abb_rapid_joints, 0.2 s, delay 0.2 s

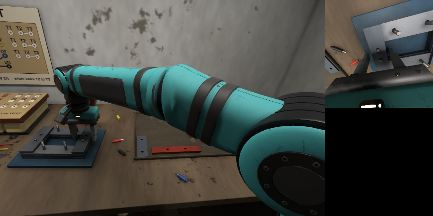R joints -58 25 76 0 79 48, 509 713 51, 1 0 -100, -17 99 0, 56. Camera 53 405 465, 87 6 -48, 11 -99 7
MoveAbsJ [-57.9,24.9,76.1,-0.4,78.6,48.1], vmax, fine, tool0;
g_MoveTo 55.7;

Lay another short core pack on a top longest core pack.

MoveAbsJ [-57.3,23.6,74.4,-0.3,81.7,47.2], vmax, fine, tool0;
